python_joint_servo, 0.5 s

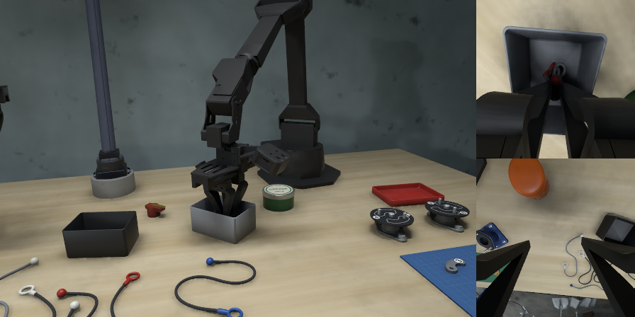R joints 57 -3 102 -1 81 54, 249 -190 175, 1 -3 -100, -5 100 -3, 66. L joints 48 10 118 1 52 88, 292 209 28, 0 -1 -100, -65 76 -1, 8. Camera 839 69 299, -92 28 -28, 30 95 -3
right.servo_j([0.992, -0.044, 1.787, -0.024, 1.418, 0.942])
right.gripper.move(0.066)
left.servo_j([0.840, 0.169, 2.051, 0.010, 0.916, 1.536])
left.gripper.move(0.008)

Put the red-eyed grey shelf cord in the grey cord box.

left.servo_j([0.840, 0.174, 2.056, 0.010, 0.905, 1.538])
left.gripper.move(0.023)
